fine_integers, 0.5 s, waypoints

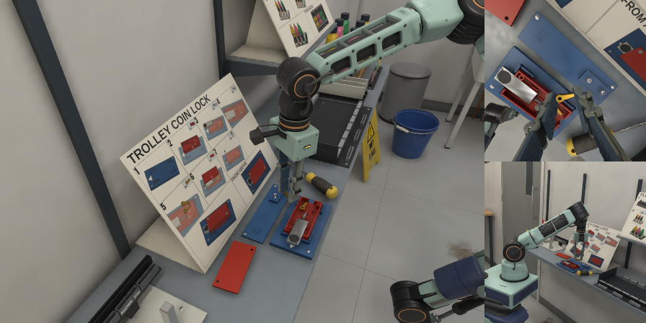R 561 -122 77, 1 0 -100, 59 -80 1, 28. Camera 585 472 615, 11 -78 -61, -99 -12 -3
56115,-12187,7676,29776,9819,132,2761

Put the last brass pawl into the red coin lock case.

52347,-11846,7871,31085,4340,146,36
